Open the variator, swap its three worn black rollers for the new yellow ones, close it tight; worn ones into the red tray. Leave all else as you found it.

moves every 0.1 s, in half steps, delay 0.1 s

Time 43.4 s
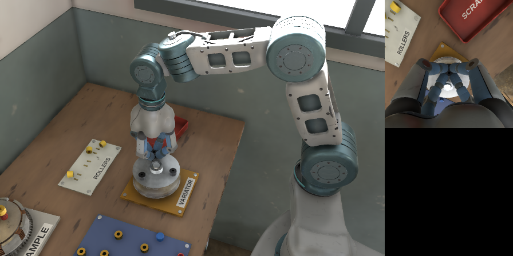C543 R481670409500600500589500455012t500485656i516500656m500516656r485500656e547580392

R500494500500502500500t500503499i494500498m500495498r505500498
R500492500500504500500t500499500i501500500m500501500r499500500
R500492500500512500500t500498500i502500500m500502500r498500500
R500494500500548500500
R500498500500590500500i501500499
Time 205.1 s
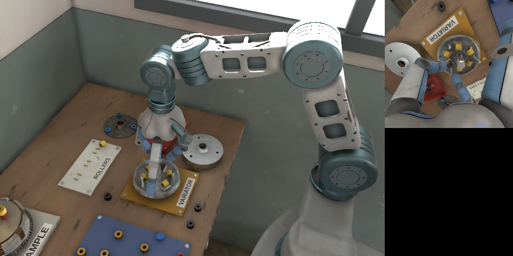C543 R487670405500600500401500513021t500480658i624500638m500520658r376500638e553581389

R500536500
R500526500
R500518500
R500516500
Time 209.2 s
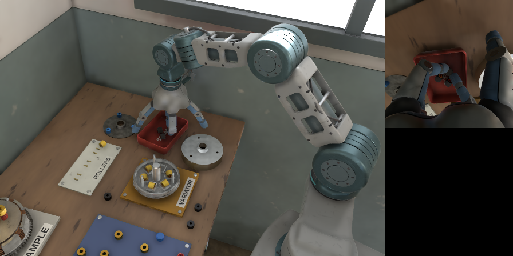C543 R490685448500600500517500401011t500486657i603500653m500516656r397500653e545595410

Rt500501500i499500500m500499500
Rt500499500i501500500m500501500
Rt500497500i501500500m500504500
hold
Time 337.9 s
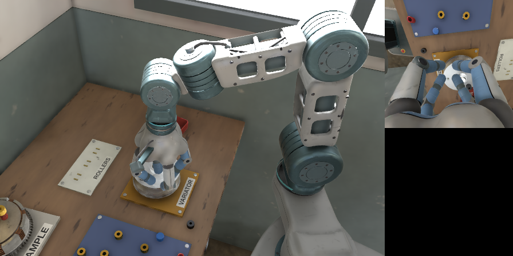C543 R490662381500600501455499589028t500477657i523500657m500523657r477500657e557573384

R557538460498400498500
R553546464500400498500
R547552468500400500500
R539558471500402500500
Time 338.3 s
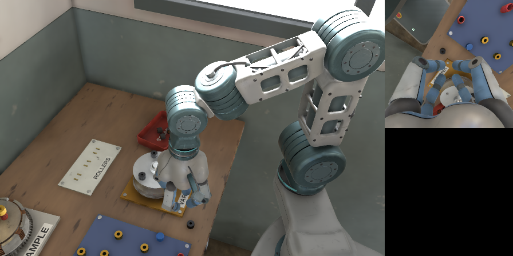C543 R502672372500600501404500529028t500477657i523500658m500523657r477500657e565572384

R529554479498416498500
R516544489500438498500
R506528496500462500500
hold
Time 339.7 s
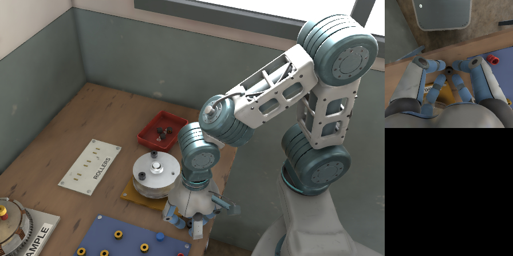C543 R507687369500600500402500480028t500477657i523500658m500523657r477500657e558573381

R500502502
hold
Ri501500500
R500502500t500505500i495500500m500495500r504500500
hold
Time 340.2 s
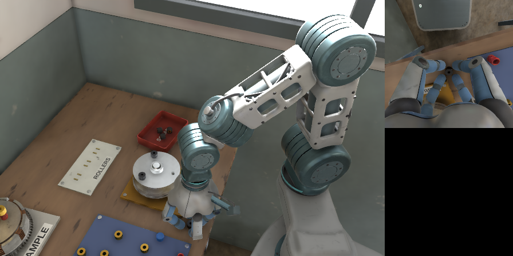C543 R506687369500600500402500480028t500477657i523500657m500523657r477500657e558573381

Rr504500500
Rt500505500i495500500m500495500r504500500
Ri495500500m500495500r504500500
Rt500504500r504500500
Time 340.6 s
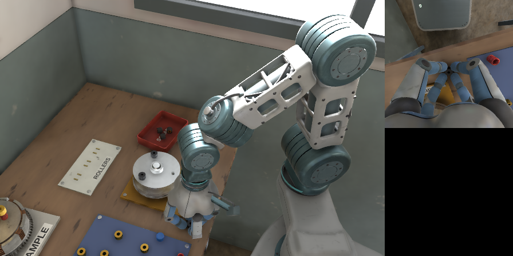C543 R506687369500600500402500480016t500483658i517500658m500518658r482500657e558573381

Rt500503498i496500498m500495497r504500498
Rt500508495i488500493m500487492r512500493
Rt500513492i480500488m500479487r520500488
Ri480500488m500479488
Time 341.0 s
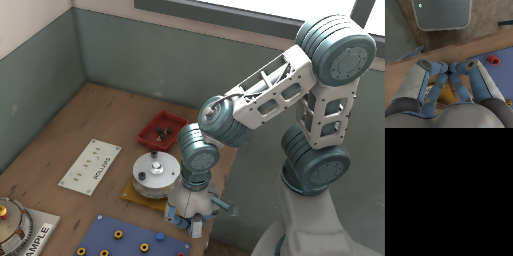C543 R506688369500600500402500480013t500484657i516500657m500516657r483500657e558573381

R500492502500494500500r519500489
R500474502500480500500
R496454506500454500500
R492442514500422500500
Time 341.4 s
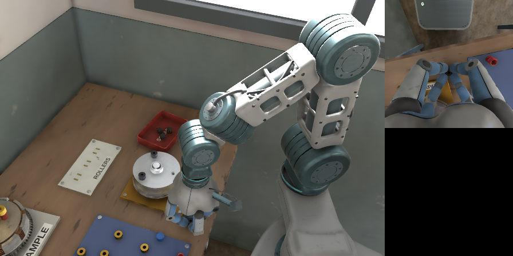C543 R506683370500600500406500465012t500485656i515500656m500516657r484500656e562573382

R487438524500402500500
R485440534500394500500
R481446541502392500500
R476452547502392500500
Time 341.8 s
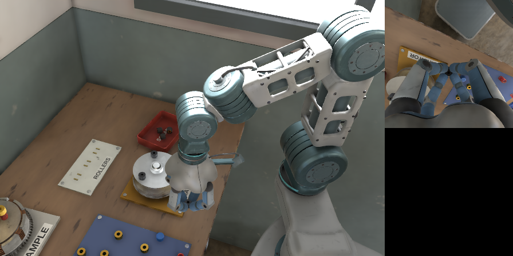C543 R504671375499600499446499416012t500485656i515500656m500516657r484500656e567572384

R474460553502392498500
R474468557502392498500
R472480559500392500500
R472494559500394500500
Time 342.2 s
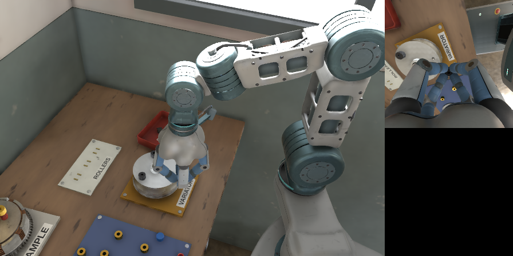C543 R498663388500600499529499404012t500485656i515500656m500516657r484500656e565572384

R476510549502408500500
R485522530502430502500
R494520512502456502500
R500512504
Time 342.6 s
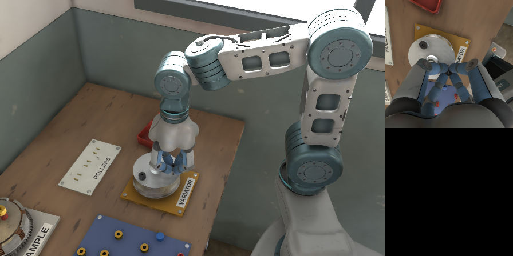C543 R494666395500600500571499430012t500485656i515500656m500516657r484500656e560573385

R500504500500494500500
R500500498500500500500
hold
hold
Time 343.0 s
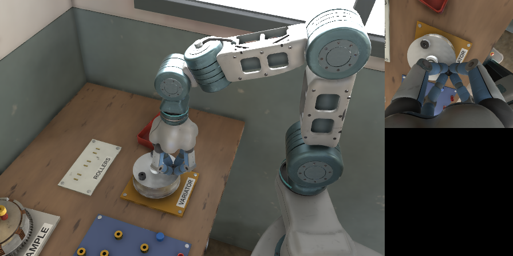C543 R494667395500600500575500433012t500485656i515500656m500516657r484500656e560573386

R500506500
R500512500
R500516500
R500514500500506500500
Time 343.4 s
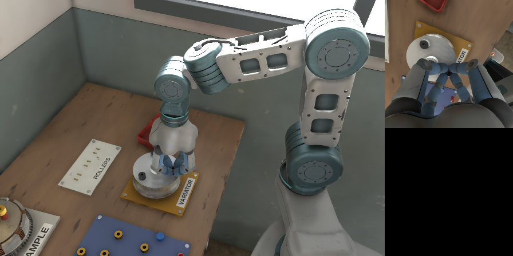C543 R494668395500600500574500433012t500485656i515500656m500516657r484500656e559573386

R500508500500542500500
R500502500500584500500
R500504500500606500500
R500504500500610500500
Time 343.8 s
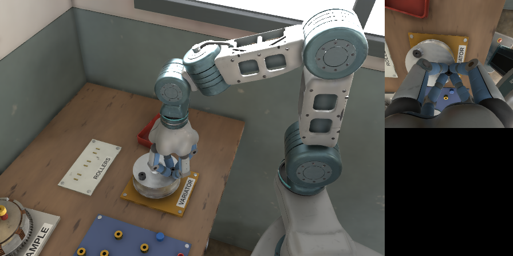C543 R494669395500600500535500406012t500485656i515500656m500516657r484500656e558573386

R500502500500610500500
R500502500500610500500
R500502500500610500500e500502504
R500502500500610500500
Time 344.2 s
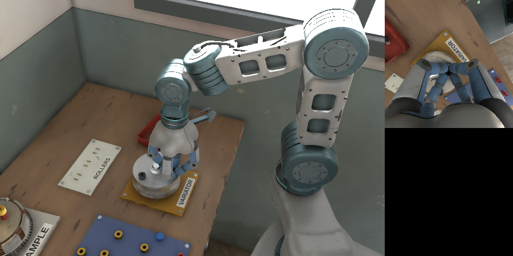C543 R494669395500600500459500409012t500485656i515500656m500516656r484500656e559573386

R500502500500610500500
R500504500500610500500
R500502502500610500500
R500502502498610500500
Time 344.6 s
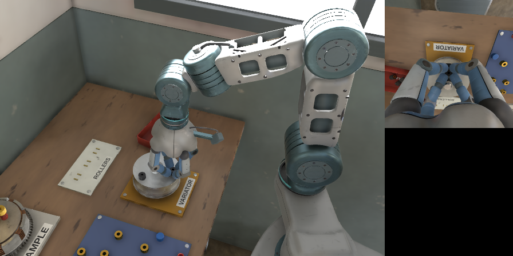C543 R494669395500600500410500456012t500485656i515500656m500516657r484500656e559573386

R500502502498610500500
R500502502500610500500
R500502502500612500500
R500502502500612500500
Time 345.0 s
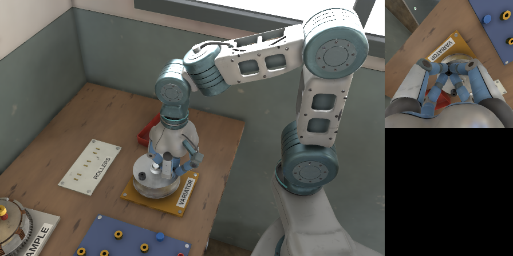C543 R494670395500600500405500532012t500485656i515500656m500516656r484500656e558573385

R500502502500610500500
R500502500500610500500e500502504
R500502502500610500500
R502502502500610500500
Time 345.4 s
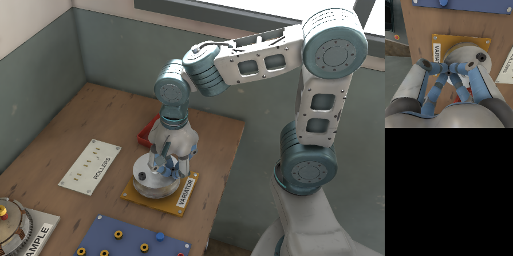C543 R494670395500600500465500594012t500485656i515500656m500516656r484500656e558573385

R500502500500610500500
R502502500500610500500
R502502500500610500500
R502502500500610500500
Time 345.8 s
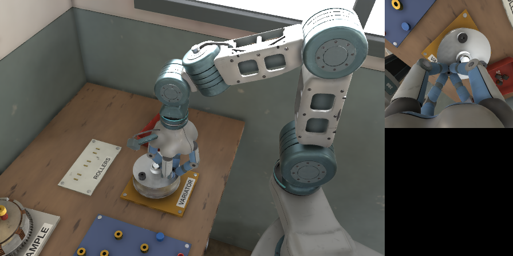C543 R494670395500600500532500595012t500485656i515500656m500516656r484500656e558572385

R502502500500608500500
R502502500500608500500
R502502500500610500500
R500502500500602500500
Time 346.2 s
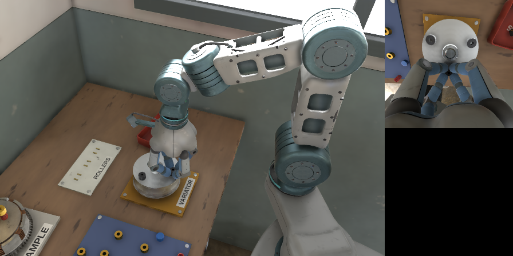C543 R494670395500600500590500544012t500485656i515500656m500516656r484500656e558572384

R500502500500566500500
hold
hold
hold
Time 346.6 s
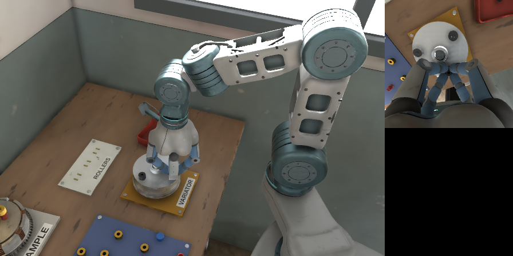C543 R494670395500600500600500506012t500485656i515500656m500516656r484500656e558572384

Rt500506497i490500494m500489494r510500495
R500500500500496500500t500499500i499500500m500499500r499500500
Rt500498500i502500500m500502500r498500500
R500498500500488500500t500498500i502500500m500503500r498500500
R500496500500452500500
R500494500500414500500
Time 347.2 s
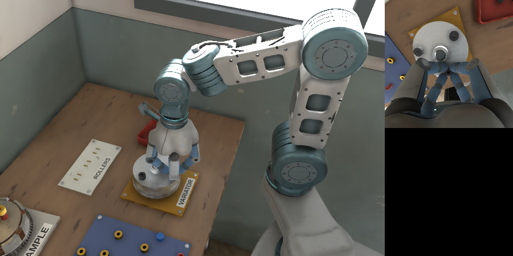C543 R494669395500600500599500514017t500482657i518500657m500518657r482500657e558572384

R500496500500394500500
R500498500500390500500t500499500i501500500
R500498500500388500500i502500500m500501500r499500500
R500498500500388500500t500498500
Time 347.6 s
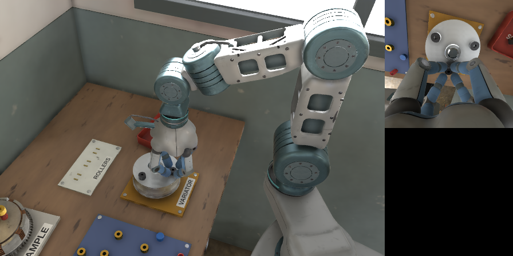C543 R494669395500600500571500571018t500482656i518500657m500519657r481500656e558572384

R500500500500390500500t500498501i502500501m500502501r498500501
R500500500500390500500i502500501
R500500500500390500500
R500500500500390500500
